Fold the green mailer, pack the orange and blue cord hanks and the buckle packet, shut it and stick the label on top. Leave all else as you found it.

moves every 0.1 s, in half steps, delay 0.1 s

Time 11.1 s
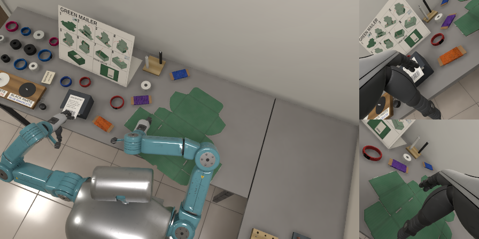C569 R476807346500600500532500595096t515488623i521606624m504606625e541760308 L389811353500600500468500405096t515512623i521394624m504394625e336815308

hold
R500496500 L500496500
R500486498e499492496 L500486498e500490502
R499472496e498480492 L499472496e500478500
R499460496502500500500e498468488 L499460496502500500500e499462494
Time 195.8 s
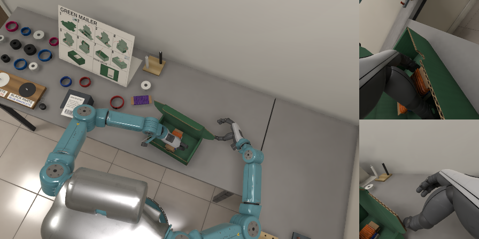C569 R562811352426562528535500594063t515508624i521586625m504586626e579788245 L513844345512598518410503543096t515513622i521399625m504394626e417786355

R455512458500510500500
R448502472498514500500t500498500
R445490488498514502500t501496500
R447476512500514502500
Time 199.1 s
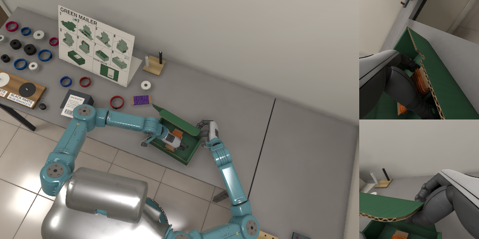C569 R538805355433562541553500585005t513516625i520534606m505538604e578790246 L513844345512598518410503543096t515513622i521400625m504394626e417786355

Ri500504501
Rt500506499i499500501m500498498
Ri499497501m500497498
hold
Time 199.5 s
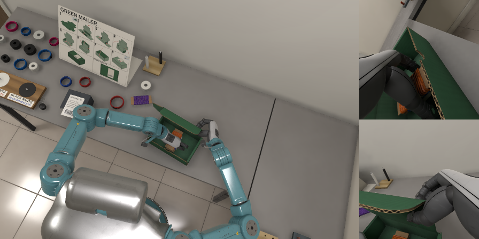C569 R538804355433562542552499585006t512519625i520539607m505540606e578790246 L513844345512598518410503543096t515513622i521400625m504394626e416786355

hold
Ri500497499
Ri501496498
Ri501495497
hold
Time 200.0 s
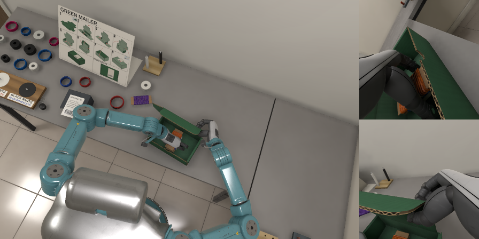C569 R538804355433562542552500585005t511518625i520536608m505539605e578790246 L513844345512598518410503543096t515513622i521400625m504394626e417786355

Ri500495496
Ri499495495m500499499
hold
hold
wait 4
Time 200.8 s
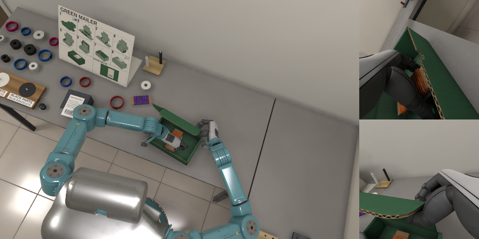C569 R538804355433562541553500585005t511518624i520536608m505539605e578790246 L513844345512598518410503543096t515513622i521400625m504394626e417786355

hold
Ri500501500
hold
hold
hold
Ri500498498
Rt502506500i500497498
hold
hold
hold
Ri500499500
Ri499498499
Ri499498498
Ri499497497
hold
Ri500496496
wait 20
Rt501503500i500499500
Rt500501500i500499500m500499500
Rt500499500i500501500m500501500
Rt500498500i500502500m500502501
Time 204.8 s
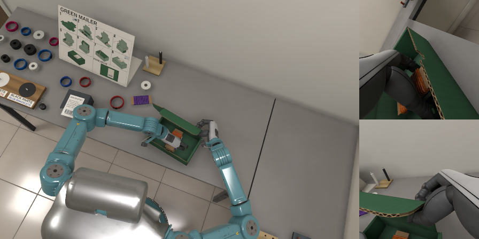C569 R538804355433562541553500585005t511517625i520536608m505539605e578790246 L513844345512598518410503543096t515513622i521400625m504394626e417786355

Rt500498500m500503501
Rt501498499i500504502m500505502
Rt503502499i501519511m500517511
Rt505506499i501529514m500518512
